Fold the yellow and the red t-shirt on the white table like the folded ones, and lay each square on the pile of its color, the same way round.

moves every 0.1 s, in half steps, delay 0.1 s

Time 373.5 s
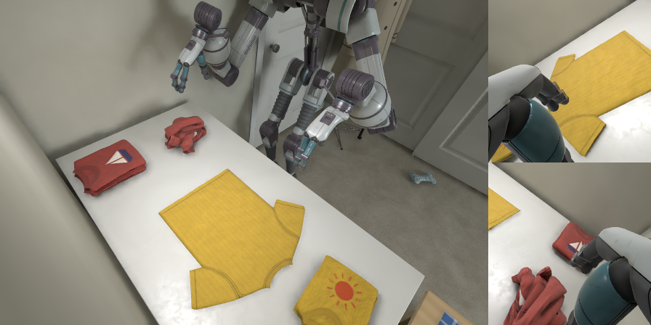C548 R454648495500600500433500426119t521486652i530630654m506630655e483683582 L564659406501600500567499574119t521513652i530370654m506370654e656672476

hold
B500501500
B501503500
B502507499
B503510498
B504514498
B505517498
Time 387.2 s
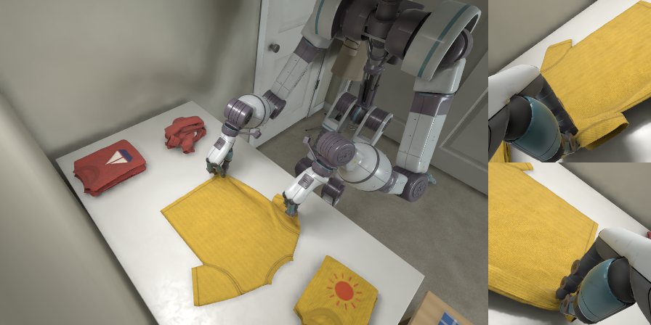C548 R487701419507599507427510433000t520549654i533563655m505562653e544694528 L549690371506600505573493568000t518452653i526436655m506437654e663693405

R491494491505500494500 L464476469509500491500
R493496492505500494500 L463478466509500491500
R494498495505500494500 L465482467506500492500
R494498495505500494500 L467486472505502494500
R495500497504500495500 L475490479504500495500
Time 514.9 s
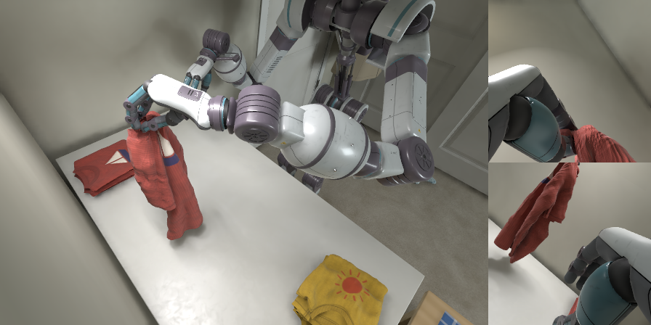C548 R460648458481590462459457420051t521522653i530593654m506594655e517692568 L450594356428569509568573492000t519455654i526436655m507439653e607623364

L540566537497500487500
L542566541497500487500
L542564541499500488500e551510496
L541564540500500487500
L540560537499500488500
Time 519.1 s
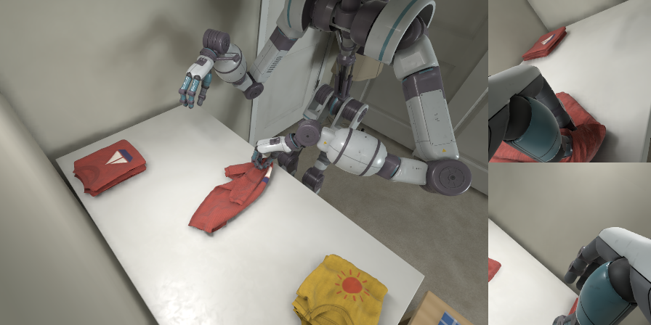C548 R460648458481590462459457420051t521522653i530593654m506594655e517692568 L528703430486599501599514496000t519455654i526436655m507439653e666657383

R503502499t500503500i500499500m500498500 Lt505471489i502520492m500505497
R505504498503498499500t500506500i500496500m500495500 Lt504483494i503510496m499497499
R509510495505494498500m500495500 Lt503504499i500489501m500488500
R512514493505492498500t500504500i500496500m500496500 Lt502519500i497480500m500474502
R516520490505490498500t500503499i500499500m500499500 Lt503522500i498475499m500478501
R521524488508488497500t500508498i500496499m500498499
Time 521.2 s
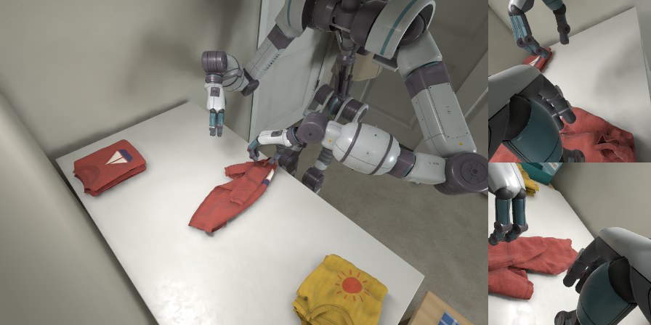C548 R482672450499599484500484401038t521529653i530587655m506588654e511689570 L528687423488599502595512471040t521473653i530412655m506412655e664641371

R523528498506482501500 L502490465499520497500
R522526500504484500500 L502494461499520497500
R522524500504486500500 L500496460499518497500
R518520500504488500500 L499496462499516497500
R513516500504490500500e502502496 L500496464499514497500
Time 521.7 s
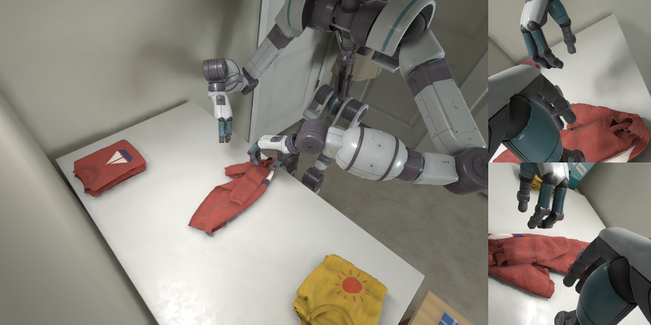C548 R489680450501599489516489402038t521529653i530587655m506588654e510688571 L528684414491599504588510454040t521473653i530412655m506412655e664633367

R509510500503492499500 L502498474501510498500
R506506501 L502500483501506498500
R502502501
hold
hold
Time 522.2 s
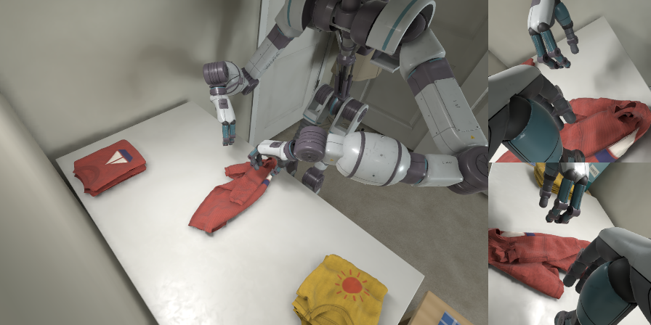C548 R491682450502600491522491403038t521529653i530587655m506588654e510688571 L529684408492600505584509447040t521473653i530412655m506412655e663631366

hold
L493502505500502500500t500499500i500501500m500501500
L486506511498502499500t500497500i500503500
L474512521498502499500t500499500i500501500
L468518529499504497500
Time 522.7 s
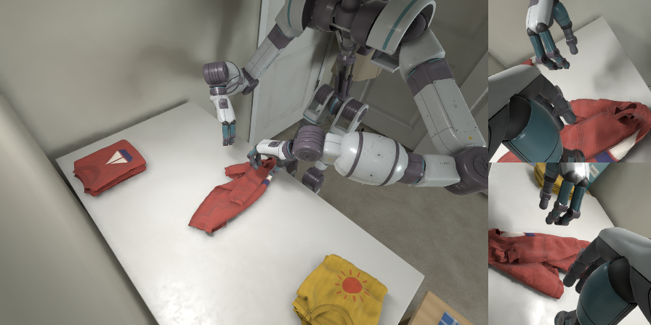C548 R491682450502600491521491403038t521529653i530587655m506588654e510688571 L527684409493600504584508446038t521471653i530413655m506412655e661632366

L465524530499504497500
L467528526497504496500e454520502
L470530525498504499500
L473532523498504499500
L478538518
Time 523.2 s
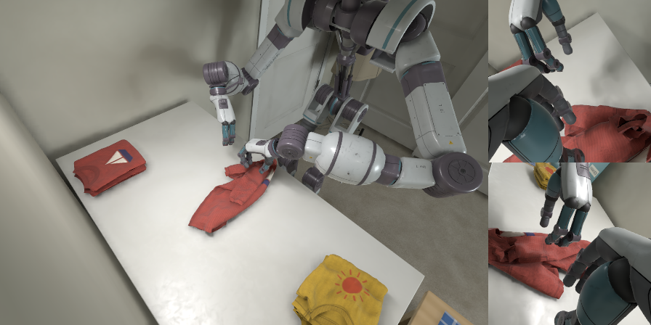C548 R491682450502600491521491403038t521529653i530587655m506588654e510688571 L519691416495600503582506443038t521471653i530413655m506413654e649638367

L477542515
L484546510
L494544504
L500534500
L502522501
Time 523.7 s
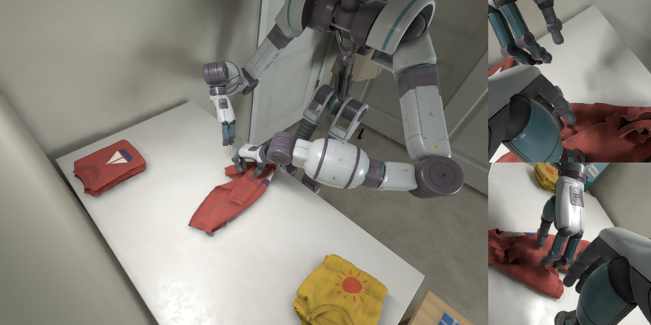C548 R491682450502600491521491403038t521529653i530587655m506588654e510688571 L514702419496600503582505442038t521471653i530413655m506413655e644645370

L500510500
L500504500
hold
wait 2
Lt500499500i500503500m500502500
L499502502t500496500i500506500m500505500
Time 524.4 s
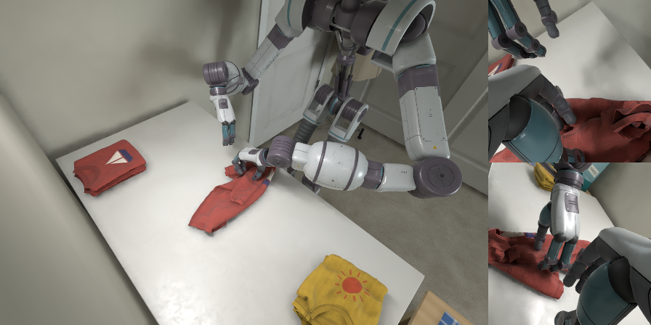C548 R491682450502600491521491403038t521529653i530587655m506588654e510688571 L514705419496600503582505442038t521471653i530413655m506413655e644646371

Li500506500m500505500
L497502501t500496500i500506500m500505500
Lt500497500i500506500m500505500
L499502502t500496500i500506500m500505500
L500502500t500496500i500506500m500505500
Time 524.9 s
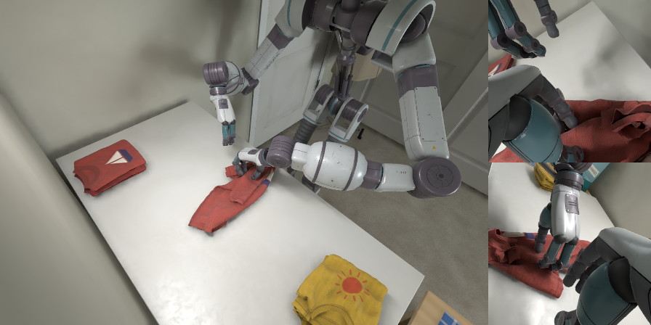C548 R491682450502600491521491403038t521529653i530587655m506588654e510688571 L514706420496600503582505442026t521467653i530421655m506420655e643646371

Lt500496500i500506500m500505500
Lt500496500i500507500m500505500
Lt500496500i500507499m500505500
Lt500495500i500507499m500505500
Lt500495500i500506500m500505500
